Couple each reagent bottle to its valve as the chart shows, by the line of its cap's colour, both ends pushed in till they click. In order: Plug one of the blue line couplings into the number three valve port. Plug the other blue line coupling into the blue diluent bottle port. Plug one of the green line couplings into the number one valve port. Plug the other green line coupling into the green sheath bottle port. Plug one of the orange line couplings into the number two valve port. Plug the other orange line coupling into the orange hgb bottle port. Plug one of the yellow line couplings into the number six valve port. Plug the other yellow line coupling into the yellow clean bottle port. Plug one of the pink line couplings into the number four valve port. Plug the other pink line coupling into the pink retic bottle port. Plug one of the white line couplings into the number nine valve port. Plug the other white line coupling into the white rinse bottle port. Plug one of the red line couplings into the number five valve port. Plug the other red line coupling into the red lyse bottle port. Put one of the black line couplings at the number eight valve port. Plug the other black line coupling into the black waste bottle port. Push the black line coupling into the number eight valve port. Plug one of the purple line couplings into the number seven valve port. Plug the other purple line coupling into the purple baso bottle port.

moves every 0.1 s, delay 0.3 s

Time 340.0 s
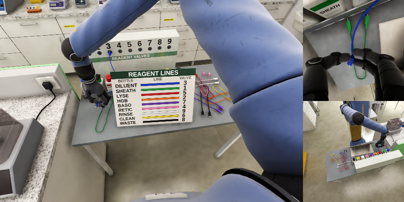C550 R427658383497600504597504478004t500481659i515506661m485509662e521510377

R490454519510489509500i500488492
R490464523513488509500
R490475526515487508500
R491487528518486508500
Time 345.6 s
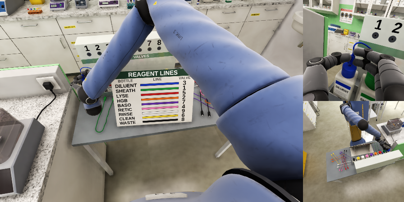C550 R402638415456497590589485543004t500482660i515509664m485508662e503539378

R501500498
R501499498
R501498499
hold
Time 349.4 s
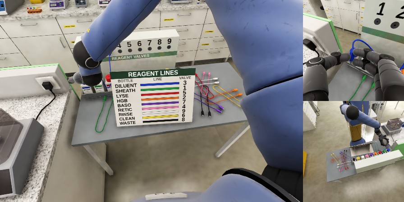C550 R412626397452558565584508554004t500481661i515508663m485508662e530500375

R506503478478519490500
R508514481477518491500
R509526484477516492500
R509537486477513493500t500516490i500486492m500486492
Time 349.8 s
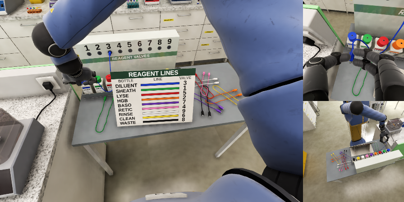C550 R416625387477582552596510526004t500481661i515508663m485508662e521494371

R509544487478512495500
R508545488480511496500
R507543488484509497500e503542513
R504538489488506499500e503535510
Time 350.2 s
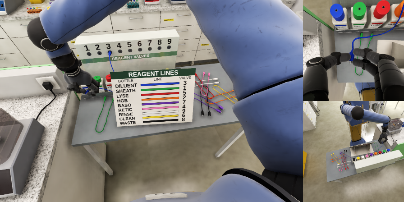C550 R420639379495597523600505501004t500481661i515508663m485508662e519504374

R502532489493504500500
R500527491497502500500
R498524492
R498521492
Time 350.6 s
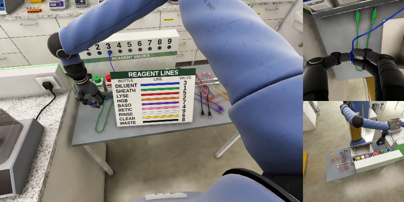C550 R423658373499600502599501489004t500481661i515508663m485508662e520522380

R498516493
R498510495
R499505497
R499502497
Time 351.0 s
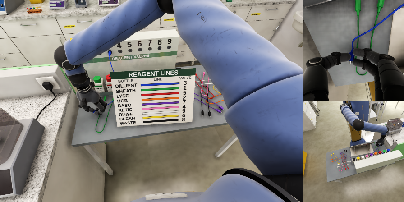C550 R423669370500600500599500488004t500481661i515508663m485508662e518532381

R499501496
R499502495
R498503494
R498504492
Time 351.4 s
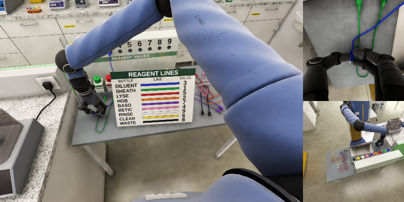C550 R422671369499600500599501488004t500481661i515508663m485508662e517533381

R498505492
R498504493
R499503494
R499501496
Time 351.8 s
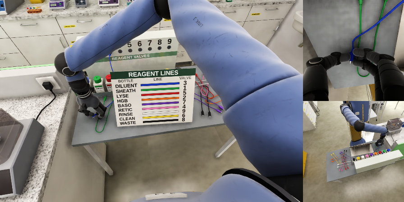C550 R422673367499600500599501488004t500481661i515508663m485508662e516534381

R499500497
hold
hold
Rt500514492i500488494m500488493
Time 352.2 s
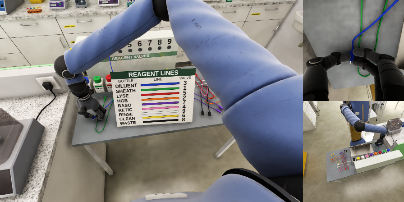C550 R421675365499600500599501488004t500481661i515508663m485508662e515536381

Rt500506497i500495498m500495497
Rt500499500i500501500m500501500
Rt500498500i500502500m500502500
Rt500497500i500504500m500503500
Rt500495500i500505500m500504500
Rt500491499i500515498m500514499
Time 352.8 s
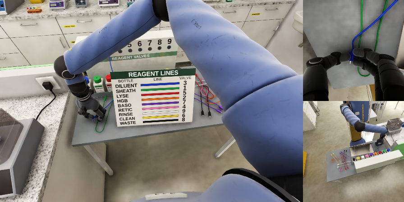C550 R421675365499600500599501488005t500481661i515508663m485509662e515536381

Rt500490499i500516497m500515498
Rt500496499i500513498
Rt500501498i500506499
hold
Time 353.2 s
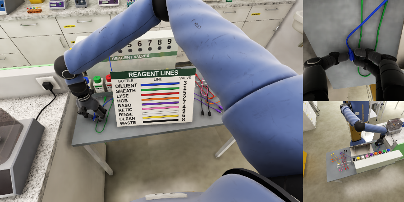C550 R421675365499600500599501488021t500474661i515517662m485517661e515536381

Rt500502499
hold
hold
hold
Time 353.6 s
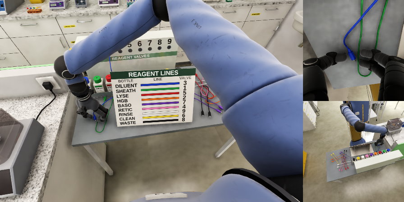C550 R421675365499600500599501488031t500472659i515526661m485526660e515536381

hold
hold
hold
hold
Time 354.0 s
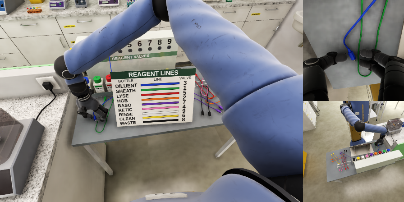C550 R421675365499600500599501488030t500473659i515526660m485526660e515536381

R499498499
R499496499
R500492499
R500488499
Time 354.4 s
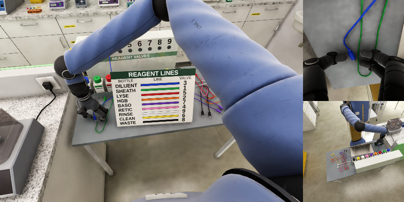C550 R421675365499600500599501488030t500473659i515526660m485526660e515536381

R499486499
R499487499
R499490499
R500493499
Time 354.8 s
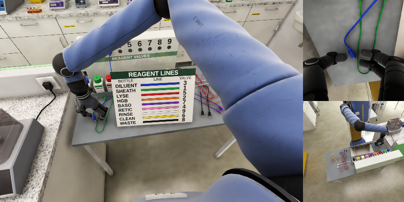C550 R421671365499600500599501488030t500473659i515526660m485526660e515534381

R500496499
hold
hold
R499499499500497500500
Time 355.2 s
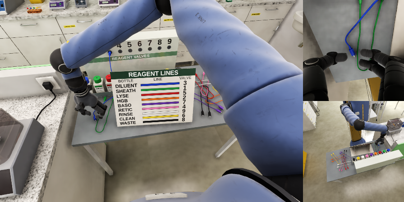C550 R421667365499600500599501488030t500473659i515526660m485526660e516531381

R499499499500493500500
R498500500500488499500
R497501502500482499500e491494496
R496501503500477500500
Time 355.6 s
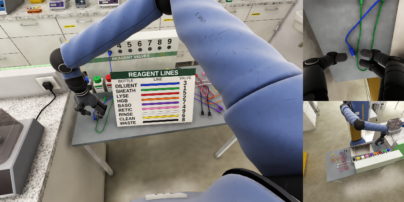C550 R421667365499600500600501491030t500473659i515526660m485526660e516531381

R497501502500474500500
R497502502500477500500
R497502502500481500500
R498502501500487500500
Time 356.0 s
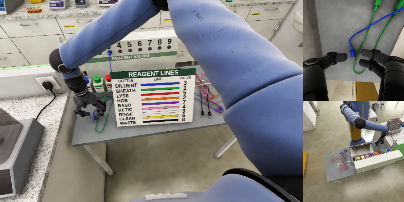C550 R420668366500600500598500521031t500473659i515526660m485526660e513528379

R499501500500493500500
hold
hold
R497501499500500500500
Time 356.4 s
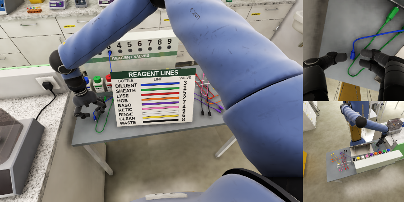C550 R419669367500600500589500545031t500473659i515526660m485526660e511525378

R495504499500499500500
R494508499
R494511500501499500500
R495510499
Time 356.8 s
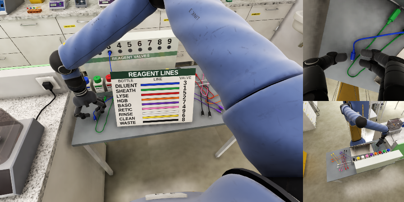C550 R418670368500600499588500547031t500473659i515526660m485526660e510526378

R496507498
R495504497500500500500e493504498
R493501496
R491499495
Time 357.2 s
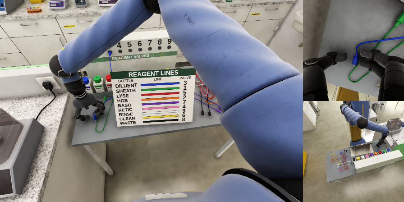C550 R417675368500600500588500548031t500473659i515526660m485526660e507529377

R491499495
R492500496
R493500496
R495502497
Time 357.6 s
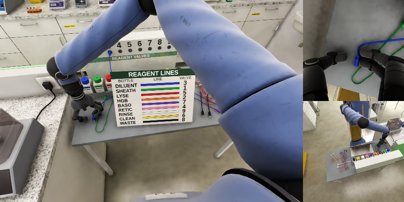C550 R413675366500600500588500548031t500473659i515526660m485526660e504530376

R496504498
R498503498
R499501498
hold
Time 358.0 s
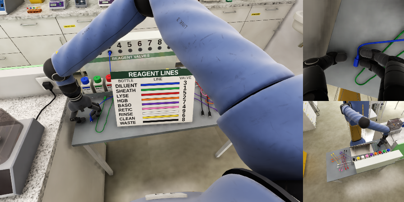C550 R411677365501600500588500548031t500473659i515526660m485526660e502531376

R500500499
hold
hold
R501500499
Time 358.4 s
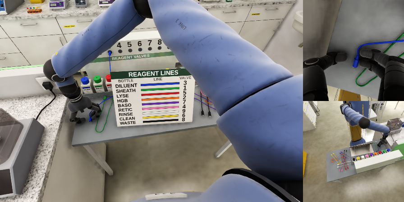C550 R411677365500600500588500548030t500473658i515525660m485526660e501532375

R503500499
R506500499
R508500499
R507500499m500499500
R505500499
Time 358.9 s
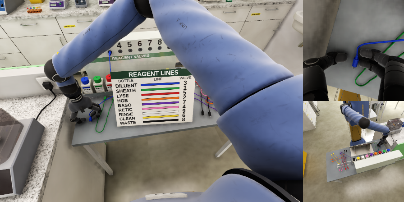C550 R412677365500600500588500548030t500473658i515525660m485526660e502532376

hold
hold
Rm500501500
R501500500i500501501
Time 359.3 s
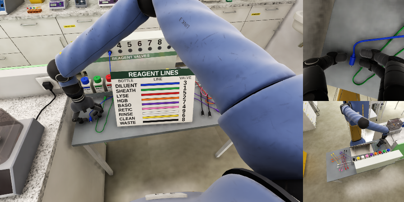C550 R414677365500600500588500548030t500473658i515525660m485525660e504531377

Rt500504500i500497500m500496500
Rt500505500i500495500
hold
Rt500503500i500495500m500495500
Rt500502500i500496500
Rt500502500i500496500m500496500
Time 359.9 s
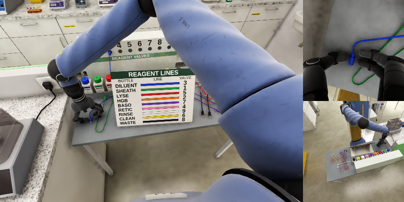C550 R414677365500600500588500548022t500477658i515521660m485522660e504531377

Rt500503500i500496500m500496500
Rt500504500i500496500m500496500
Ri500496501m500496501
Rt500504501i500496501m500496501
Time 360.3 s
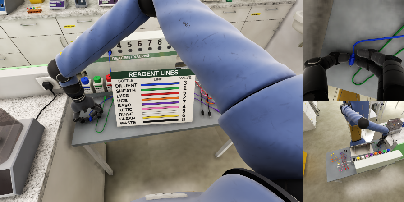C550 R414677365500600500588500548016t500479658i515517660m485518660e504531377

Rt500499500i500496500m500495500
Rt500501499i500498499m500498499
Rt500506496i500495497m500494497
Rt500512494i500492495m500492495
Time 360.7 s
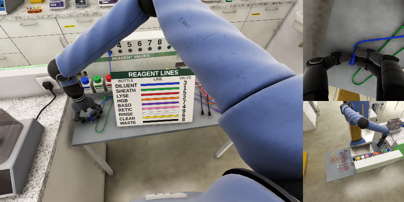C550 R414677365500600500588500548009t500482659i515513660m485514660e504531377

Rt500513494i500491495m500491495
hold
Rt500508496i500493497m500493497
hold
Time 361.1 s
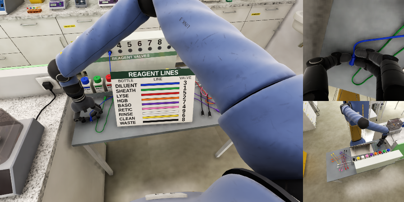C550 R414677365500600500588500548006t500484657i515512659m485513659e504531377

hold
Ri500492496m500492496
Rt500510495i500491496m500491496
Rt500511494i500490495m500490495
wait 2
Rt500510495i500491496m500491496
Rt500511494i500490495m500490495
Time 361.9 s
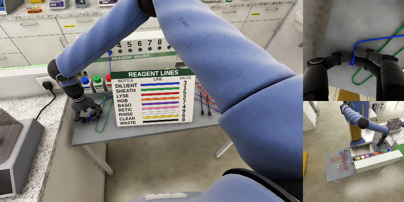C550 R414677365500600500588500548005t500484658i515512660m485513660e504531377

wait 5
R499498499
R499496499
R500492499t500508496i500493497m500492497
R500489499
R500488499
R499489499
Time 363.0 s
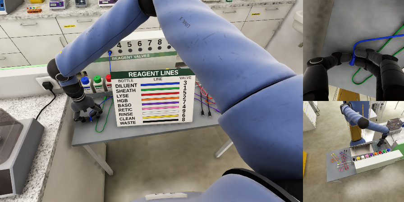C550 R414676365500600500588500548005t500484658i515512660m485513660e504531376

R499492499
R499495499
hold
hold
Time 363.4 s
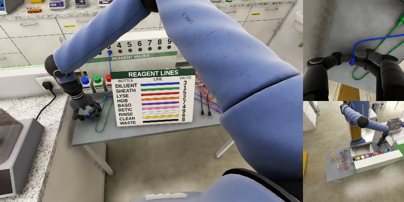C550 R414672365500600500588500548006t500484658i515512660m485513661e505528376

R500499498
hold
R500498499
R499496499
R499493499
